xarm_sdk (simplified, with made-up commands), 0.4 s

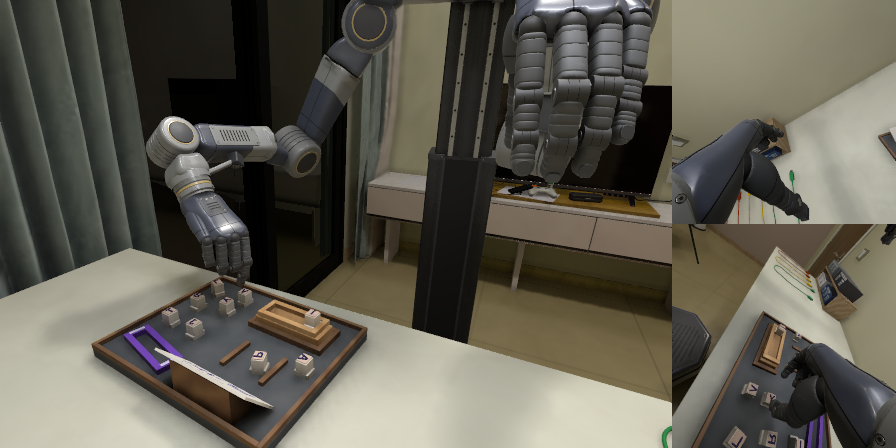R 412 -353 92, -1 0 -100, 39 92 0, 22, tips 15 21 124, 16 72 125, 6 44 75, -10 40 66, -21 39 60. L 583 35 354, 0 0 -100, -100 0 0, 96, tips 15 12 123, 21 -106 124, 4 -106 125, -13 -107 122, -28 -104 102. Base. Camera 910 -11 395, -90 -28 -34, -31 95 2
right.set_servo_cartesian([412.3, -353.2, 91.7, 180.0, -0.3, 157.0])
right.set_gripper_position(192)
right.move_thumb(15.1, 21.3, 124.0)
right.move_index(15.5, 72.5, 124.9)
right.move_middle(6.3, 43.6, 74.7)
right.move_ring(-10.0, 40.4, 66.3)
right.move_little(-21.5, 39.0, 60.0)
left.set_servo_cartesian([582.5, 35.0, 353.8, 179.9, 0.1, -90.0])
left.set_gripper_position(850)
left.move_thumb(15.0, 12.0, 123.1)
left.move_index(21.1, -105.6, 124.2)
left.move_middle(4.0, -106.2, 125.3)
left.move_ring(-12.6, -106.9, 121.5)
left.move_little(-28.2, -104.4, 102.2)
base.move(0.0, 0.0, 0.0)

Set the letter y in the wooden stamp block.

right.set_servo_cartesian([421.6, -360.9, 61.0, 180.0, 0.0, 163.7])
right.set_gripper_position(194)
right.move_thumb(15.2, 20.9, 124.0)
right.move_index(15.5, 72.6, 124.9)
right.move_middle(6.3, 43.6, 74.8)
right.move_ring(-10.0, 40.4, 66.4)
right.move_little(-21.2, 39.1, 60.1)
left.set_servo_cartesian([582.6, 34.8, 353.7, 179.9, 0.1, -90.0])
